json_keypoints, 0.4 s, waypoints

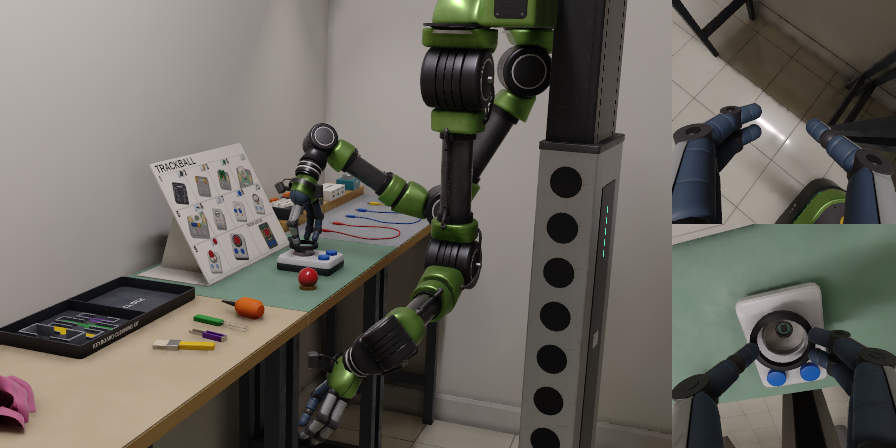R 511 64 876, 0 0 -100, 1 -100 0, 49, tips 0 -34 145, 12 32 147, -12 32 147. L 211 553 659, 44 37 -82, 64 -77 0, 44, tips 0 31 145, 12 -30 147, -12 -30 146. Base. Camera -529 1839 1379, 46 -86 -22, -88 -48 2
{"right": {"points": [511.5, 64.2, 996.3, 511.2, 98.5, 876.3, 511.7, 29.8, 876.3], "thumb": [0.0, -33.5, 145.1], "index": [11.5, 32.3, 146.7], "middle": [-11.5, 32.3, 146.7]}, "left": {"points": [158.2, 508.9, 757.6, 231.3, 528.1, 659.0, 190.1, 577.3, 658.9], "thumb": [0.0, 31.1, 145.5], "index": [11.5, -30.3, 146.7], "middle": [-11.5, -30.0, 146.3]}, "base": [0.0, 0.0, 0.000]}

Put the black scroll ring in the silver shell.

{"right": {"points": [511.3, 62.0, 993.6, 510.9, 88.3, 873.5, 511.2, 34.6, 873.8], "thumb": [0.0, -9.7, 137.6], "index": [11.5, 13.2, 141.7], "middle": [-11.5, 13.2, 141.7]}, "left": {"points": [158.3, 508.9, 757.4, 231.5, 528.1, 658.8, 190.1, 577.5, 658.8], "thumb": [0.0, 30.7, 145.5], "index": [11.5, -30.4, 146.6], "middle": [-11.5, -30.1, 146.3]}, "base": [0.0, 0.0, -0.001]}
